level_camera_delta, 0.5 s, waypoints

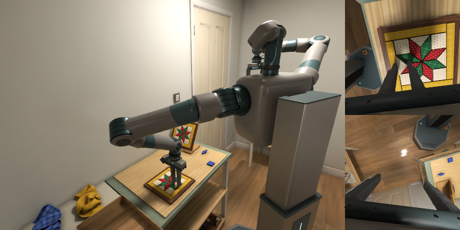R 630 231 1313, 0 100 0, -92 0 -39, 128. L -19 708 825, 0 100 0, -74 0 67, 29. Base. Camera 763, -2 32 95, 100 6 0

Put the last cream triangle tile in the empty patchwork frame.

R500500500 L501505501500500500471 B500500500
